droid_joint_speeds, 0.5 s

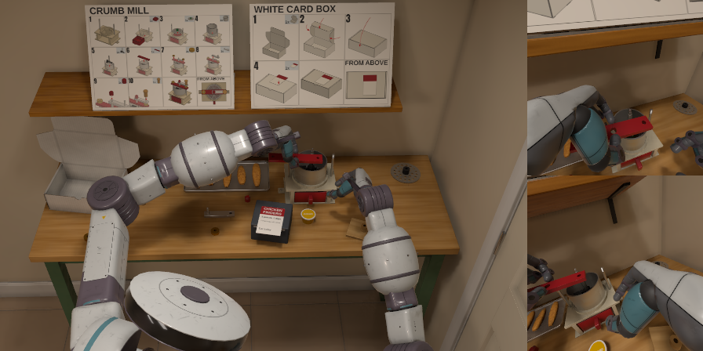R joints 92 32 -32 92 52 -69 64, 940 -128 972, 17 69 -71, 97 -25 -1, 19, tips 21 30 153, 22 85 155, 9 54 93. L joints 129 29 -79 83 59 -70 85, 966 16 1037, 18 -40 -90, -94 -34 -3, 14, tips 24 -34 134, 26 -80 136, 9 -56 79. Torso joints 284. Base. Camera -400 -335 2303, 69 23 -69, 32 -95 1

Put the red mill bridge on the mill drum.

[-0.01, 0.00, 0.00, 0.00, 0.00, 0.00, 0.00, 0.84, 0.000, 0.000, 0.000, 0.000, 0.000, 0.000, 0.000, 0.000, 0.000, 0.04, -0.31, 0.00, -0.52, 0.04, 0.06, -0.20, 1.00, 0.000, 0.000, 0.000, 0.000, 0.000, 0.000, 0.000, 0.000, 0.000, 0.005, 0.000, 0.000, 0.000]
